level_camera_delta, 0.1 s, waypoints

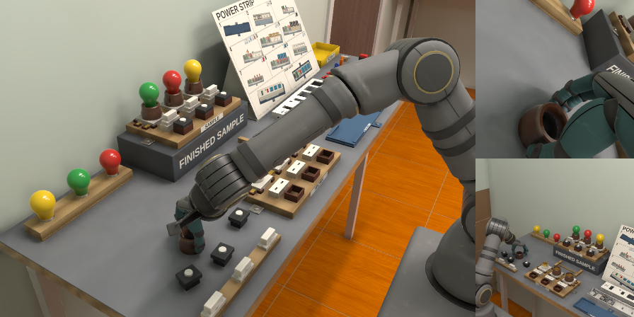R -81 561 601, 0 100 0, -47 0 88, 41, tips 13 12 104, 20 66 105, 6 65 105. Base. Camera 578, 0 54 84, 100 0 0

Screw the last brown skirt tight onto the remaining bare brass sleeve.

R502494500500500500486t501517498i499491499m500492499 B500499500
